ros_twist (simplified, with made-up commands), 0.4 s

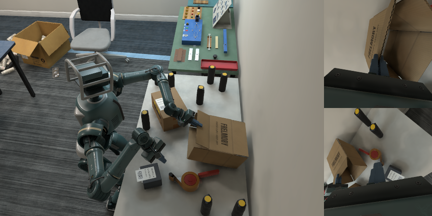R 422 -349 383, 45 -2 -89, -59 -76 -28, 0. L 622 -27 255, 84 -16 -52, -52 4 -85, 3. Base. Camera 488 -1031 1496, -6 68 -73, 100 5 -4

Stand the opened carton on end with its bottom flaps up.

right_twist: {linear: {x: 0.000, y: 0.000, z: 0.000}, angular: {x: 0.00, y: 0.00, z: 0.00}}
right_gripper: {position: 0.000}
left_twist: {linear: {x: 0.010, y: -0.044, z: 0.230}, angular: {x: 0.01, y: 0.25, z: 0.55}}
left_gripper: {position: 0.000}
cmd_vel: {linear: {x: 0.000, y: 0.000}, angular: {z: 0.000}}
